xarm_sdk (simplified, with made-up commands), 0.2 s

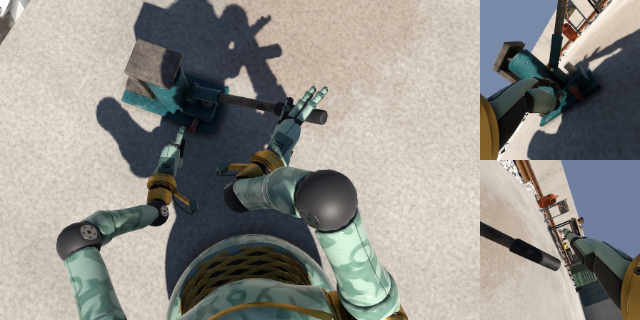R 379 -187 305, 10 -58 -81, 69 -55 48, 25, tips 47 87 63, 22 121 81, 3 129 86. L 446 80 61, 39 -14 -91, -86 30 -41, 0, tips 28 -66 79, 24 -93 102, 4 -33 54. Camera 271 -36 1093, 10 -3 -99, -25 -97 0
right.set_servo_cartesian([378.7, -186.8, 305.3, 149.5, 20.2, 39.9])
right.set_gripper_position(265)
right.move_thumb(46.7, 87.1, 62.9)
right.move_index(22.2, 121.0, 81.2)
right.move_middle(3.2, 128.7, 85.7)
left.set_servo_cartesian([445.5, 80.2, 61.2, -155.9, -0.1, -109.5])
left.set_gripper_position(0)
left.move_thumb(27.5, -65.8, 79.3)
left.move_index(23.8, -92.5, 101.7)
left.move_middle(4.5, -33.3, 54.1)

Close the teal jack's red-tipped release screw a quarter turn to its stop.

right.set_servo_cartesian([378.7, -186.7, 305.4, 149.5, 20.2, 39.9])
right.set_gripper_position(266)
right.move_thumb(47.1, 86.7, 62.8)
right.move_index(22.5, 120.4, 81.3)
right.move_middle(3.2, 128.8, 85.5)
left.set_servo_cartesian([449.4, 78.6, 40.3, -155.9, 0.0, -109.4])
left.move_thumb(27.8, -66.2, 79.3)
left.move_index(23.9, -92.8, 101.9)
left.move_middle(4.4, -33.3, 54.0)
